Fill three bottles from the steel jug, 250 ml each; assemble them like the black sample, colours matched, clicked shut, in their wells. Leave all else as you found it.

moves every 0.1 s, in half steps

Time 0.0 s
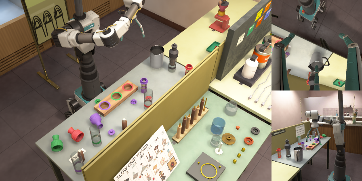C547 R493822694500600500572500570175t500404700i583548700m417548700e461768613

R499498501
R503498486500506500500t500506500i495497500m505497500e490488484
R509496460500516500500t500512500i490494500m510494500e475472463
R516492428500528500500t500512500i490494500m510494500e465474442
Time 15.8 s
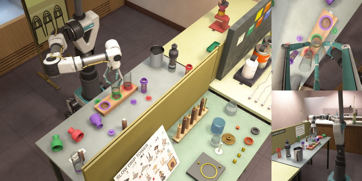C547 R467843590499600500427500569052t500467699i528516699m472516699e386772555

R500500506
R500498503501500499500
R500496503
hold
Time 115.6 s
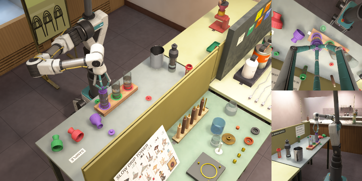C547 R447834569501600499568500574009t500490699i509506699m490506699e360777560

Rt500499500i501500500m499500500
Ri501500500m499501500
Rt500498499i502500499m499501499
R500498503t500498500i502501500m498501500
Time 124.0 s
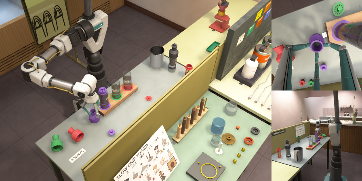C547 R433869544500600499600500502036t500474699i520513699m479512699e347790564

Rt500511497i489491496m511493496
Rt500516496i486488495m516491495
Rt500514496i489487495
Ri490485495m505497498
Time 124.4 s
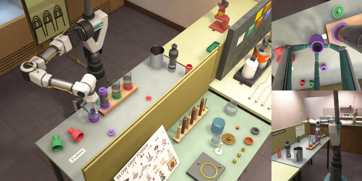C547 R432869545500600500600500502023t500478698i516515698m492505695e346790565

Rt500512497i491484495m502499499
Ri491483495
hold
R500484503500498500500i492482495
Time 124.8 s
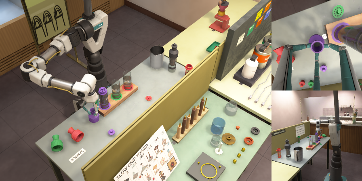C547 R432869545500600500600500502023t500477698i516514698m492505695e346790565

R501456504500494500500
R501418504500488500500i492481495
R504384504500480500500i490483495m502498499
R507366507500474500500e507474496
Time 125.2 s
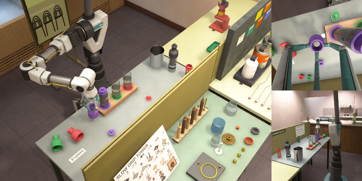C547 R433855545500600500600500510023t500477699i519512699m494504694e346789565

R511358511500470500500e517466494
R517358520500468500500m501500500e525460492
R523358528500468500500e534456489
R530364538499468501500
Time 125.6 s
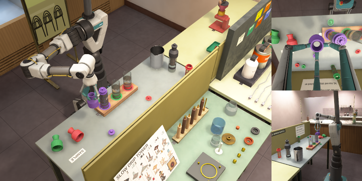C547 R436831548500600500596500528023t500477699i519512699m494504694e350782563

R535370552499470501500
R541386572500470500500
R546408592500470500500
R545444593500472500500
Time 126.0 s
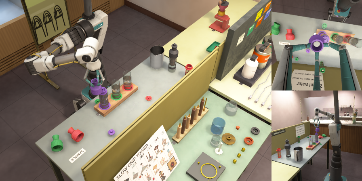C547 R443813560500600499589500545023t500477699i519512699m494504694e359773561

R538484581501480501500
R527508555501488501500i490483495m501499500
R514516531
hold
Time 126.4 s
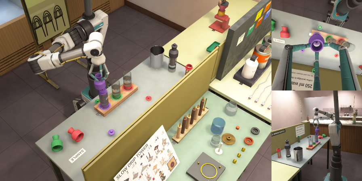C547 R447814569499600500586501552023t500477699i520511699m494504695e365771559

hold
hold
hold
hold
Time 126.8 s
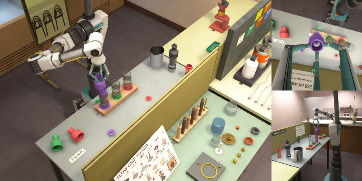C547 R447814569500600500586500552023t500477699i521511699m494504695e365771559

R507502499504500501500t500512497i488484495m501498499
R514508494507500504500e508498497
R518516493508500506500
R518520493506500506500
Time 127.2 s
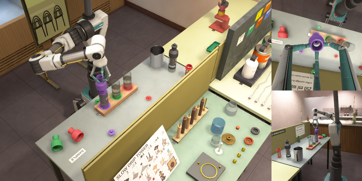C547 R449816568497600504586500552023t500477699i521511699m495504694e367770559

R511528497504500504500
R506536500
R501538501
R500536503
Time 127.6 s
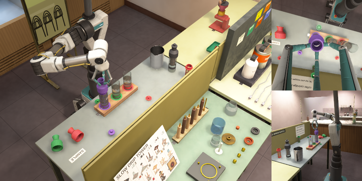C547 R450822567496600506586501552023t500477699i521511699m495504694e368772558

R500526503
R500518506
R500512506
R500510503
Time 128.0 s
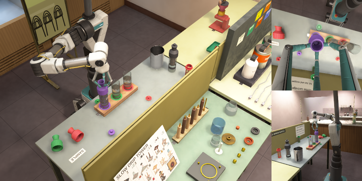C547 R450826567496600505586501552023t500477699i521511699m495504694e367773558

R500510503
R500512503
R500512503
R500512503
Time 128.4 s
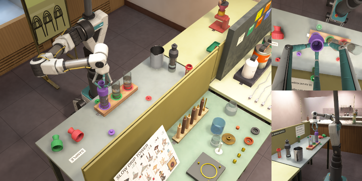C547 R450829567496600505586501552023t500477699i521511699m495504694e367774558

R500510503499500499500
R499510504497500497500
R497510506496500496500
R497514506493500496500
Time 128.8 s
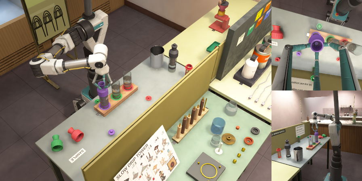C547 R450830567498600504586500552023t500477699i521511699m495504694e366775558

R497518506493500496500
R497522506493500496500
Ri483491495m501499500
R497522503
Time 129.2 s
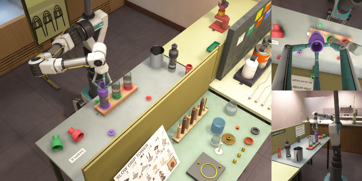C547 R450830568500600500586500552023t500477698i519514698m494504695e364776558

R499522501499500499500t500508499i489493498m496502502
Rt500505500i494493499m493504503
hold
hold
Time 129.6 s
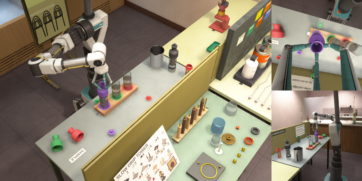C547 R450831567500600500585500552028t500476699i518515698m487507698e364776558

hold
hold
R499506504t500506499m500500499
R499496504i495493499
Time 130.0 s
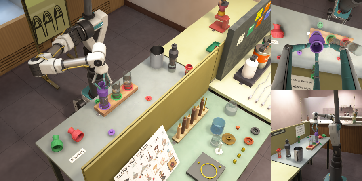C547 R450830567500600500585500552029t500476699i518515698m487508697e364776558

R500492503t500503499i499495500m497502500
Rt500496500i505499501m491506502
R499492504t500492501i509501501m487508502
R499492504t500493501i509502501m489506502
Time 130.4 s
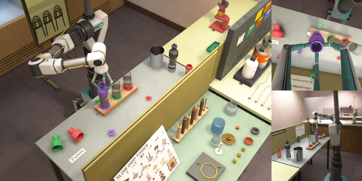C547 R450830567500600500586500552044t500470699i524514699m476514699e364776558

R499490504t500495501
R501486504t500499500
R501468504
R501446499t500503500i497499500m503499500e503482503
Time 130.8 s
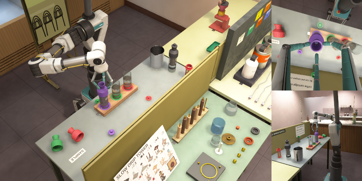C547 R450827567501600500586499552051t500468699i528516699m473516700e364775559

R507434473t500505500i493496500m505497500e511474503
R517440443500496500500t500505500i496498500
R521476417500490500500t500499500i501500500m504497500
R523518401500484500500t500501500i499499500m501499500
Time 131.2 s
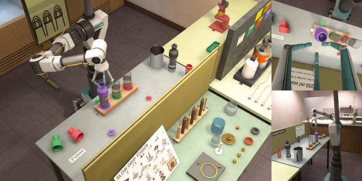C547 R453819557500600501584499555042t500471700i525514700m478512700e367771558

R519554400499480501500t500512496i484491495m514492495
R519572402497478500500t500502500i498499500m502499500
R516584411497478500500t500499501i500500501
R516590417497478500500t500508499i491495498m509495498
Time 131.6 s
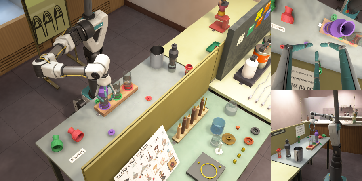C547 R456831540500600501576500565033t500475699i519511699m482510699e370775557

R514596424499478499500t500501501i500500501m499501501
R514598426499478499500t500503499i496498499m504498499e517524492
R514602432499484499500t500496501i507504502m493504502e520528492
R514602435e527530490
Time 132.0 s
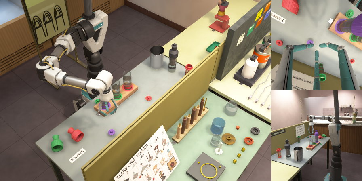C547 R459849527500600501568499573026t500479699i516509699m484509699e374779555

R514606441t500498501e531538489
R514604446e533532490
R511590460e528532492
R507568473e520526494
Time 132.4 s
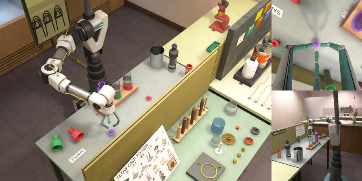C547 R461866518500600501568499573030t500478699i519511699m482510699e379785554

R504540487
R501520496
hold
hold
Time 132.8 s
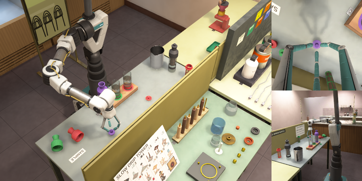C547 R461871516500600500568499573030t500478699i519511699m482510699e380787553

hold
hold
R500512503
R500526503t500503500i498499500m502499500
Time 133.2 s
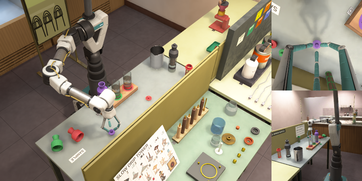C547 R461872516500600500568500573030t500478699i519511699m482510699e380787553

R500536503t500508500i493496500m507496500
R501536501t500512500i490494500m510494500
R501522501t500504499i495497499m505497499
R500510503t500501500i499500500m499500500
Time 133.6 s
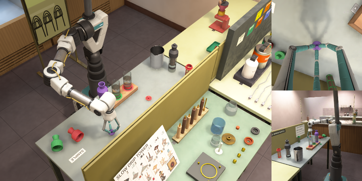C547 R462877516501600500568499573015t500486699i513507699m488507699e381789553

Rt500505498i493497497m506497498
Rt500511497i487493496m513493496
Rt500514495i482489493m518490493
hold
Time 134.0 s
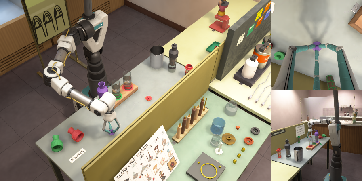C547 R462877516500600500568500573012t500488699i511507699m489506699e381790553

Ri483490493
hold
R499486504
R497460508
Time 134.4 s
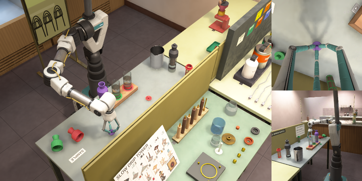C547 R461877516500600500568500573012t500488699i511507699m489506699e381790553

R493428518
R487398535
R483382548
R481378558
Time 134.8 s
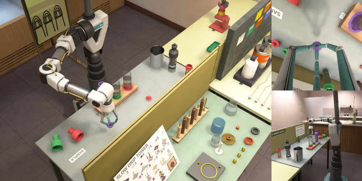C547 R459860522501600500568500573012t500488699i511507699m489506699e376785554

R479378564e466460511
R479380569e469464511
R477382571e473468513
R480386573e475472511
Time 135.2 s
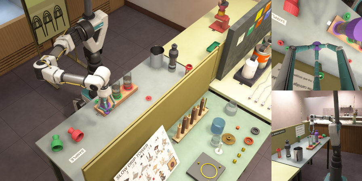C547 R456840533501600500568500573012t500488699i511507699m489506699e370779556

R480388576
R479390581
R479392586
R480398590
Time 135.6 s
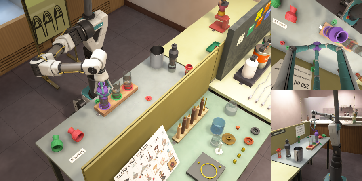C547 R452822546501600500568500573012t500488699i511507699m489506699e367774558

R480410599
R479426609
R479456603
R483490585
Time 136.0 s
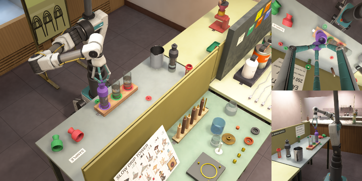C547 R449811564501600499568500573012t500488699i511507699m489506699e366770559

R489510557
R494514531
hold
hold
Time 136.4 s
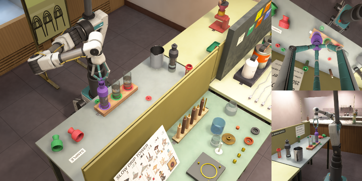C547 R447813569500600500568500573012t500488699i511507699m489506699e365771559

R501498504
hold
hold
hold
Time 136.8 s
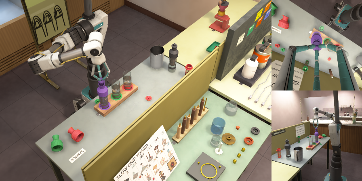C547 R448813569500600500568500573012t500488699i511507699m489506699e365771559

R499510504t500512496i483489493m518491493e489504503
R497520503e483510503
R497528503e483512503
R499528501
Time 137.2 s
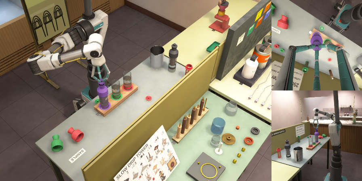C547 R447817569500600500568500573012t500488699i512506699m490506699e364771560

R500522503
R500514503
R500510503
R500510503
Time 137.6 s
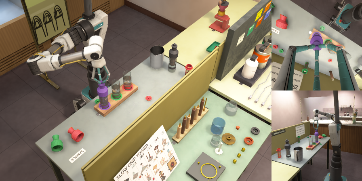C547 R447820569500600500568500573012t500488699i512506699m490506699e363773559

R501514504
R501516504
R500522503
R500526503i483491493m517491493
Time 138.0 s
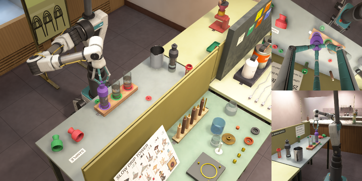C547 R447821569501600500568500573012t500487699i511506698m490506698e363773559

Rt500513496i483491494m516491494
hold
hold
R500510500
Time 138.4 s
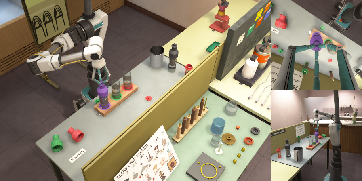C547 R447821569501600500568500573012t500487698i511505698m490505698e363773559

R499498501t500510497i488494496m512493496
R500496503t500503499i496498499m504498499
R500496503t500499500i500499500m499500500
R499496504t500498500i501500500
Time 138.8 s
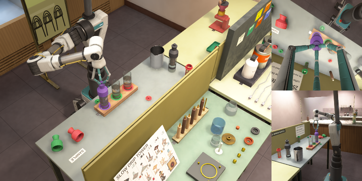C547 R447820569500600500568500573015t500486699i512506698m488506699e363773559

R499492504t500498500m499500500
R499474504t500498500i501501500m498501500
R500456503t500497500i503502500m497502500
R501446504i502501499
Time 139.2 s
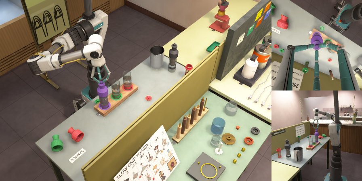C547 R447816569501600500568499573021t500483699i515508699m486508699e363772559

R501450504t500498500i502502500m497502500
R500464503t500498501i502502501
Rt500498501m498502501
Ri502501501
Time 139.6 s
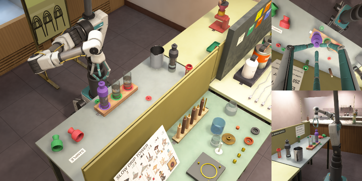C547 R447810569501600500568500573027t500480700i517510699m483510699e365770559

Rt500499500
Ri501501500m499500500
hold
hold
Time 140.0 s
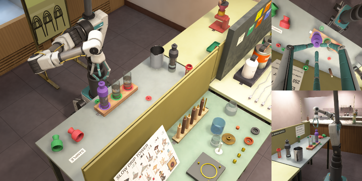C547 R447810569500600500568500573029t500479699i518510699m482510700e365770559

hold
R501500504
hold
hold
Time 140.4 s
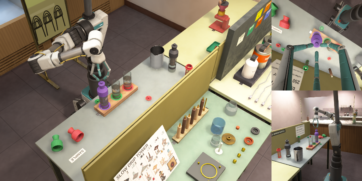C547 R447811569500600500568500573029t500479699i518510699m482510700e365770559

hold
hold
B499506500
B497518500
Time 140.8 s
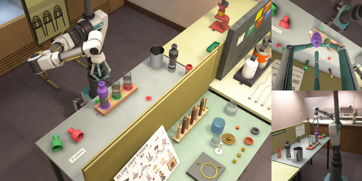C547 R448811569501600501568499573029t500479699i518510699m482510700e366770560

B495532500
B493545500
B491555499
B490561499
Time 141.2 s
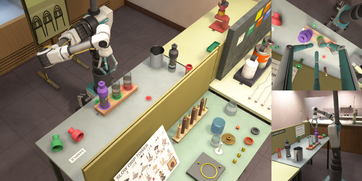C547 R459811587500600500568500573029t500479699i518510699m482510700e377769574

B490563499
B490562500
B490559500
B491554500
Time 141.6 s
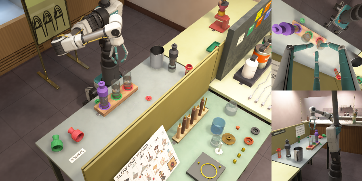C547 R474810610500600500568500573029t500479699i518510699m482510700e391769597

B492547500
R494500497 B494537500
B496525500
B498512500
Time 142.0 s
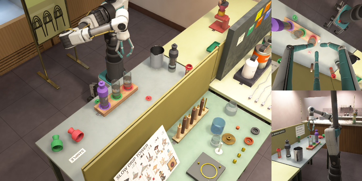C547 R482810622500600500568500573029t500479699i518511699m482510700e398770611

hold
hold
hold
hold
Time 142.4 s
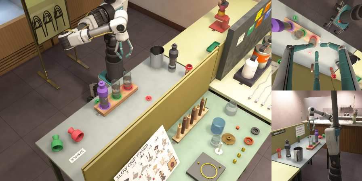C547 R480811620501600501568499573029t500479699i518511699m482510700e398771612

hold
hold
hold
hold
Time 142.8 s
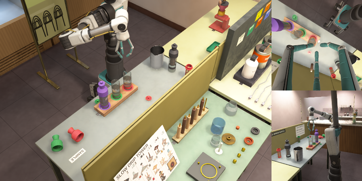C547 R482811621500600500568500573029t500479699i518511699m482510700e399770612

hold
hold
R523508494
R548520486
